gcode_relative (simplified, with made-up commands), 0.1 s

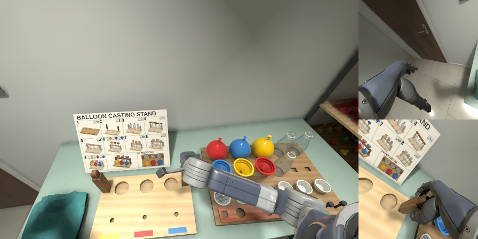R 423 -77 938, 0 -1 -100, 100 -4 0, 46, tips 15 16 124, 24 77 125, 6 77 125, -10 39 64, -22 40 57. L 161 684 1245, 0 -1 -100, -60 -80 0, 96, tips 15 12 123, 21 -106 124, 4 -106 125, -13 -107 122, -28 -104 102. Base. Camera 114 -9 1547, 71 -10 -70, -13 -99 0

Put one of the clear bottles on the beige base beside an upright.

T1 G91 G1 X-0.1 Y0.1 Z7.8 A0.0 B0.0 C0.0 S46.4
T1 M100 (ring) 0.1 -0.1 1.4
T1 M100 (little) 0.9 0.0 1.6
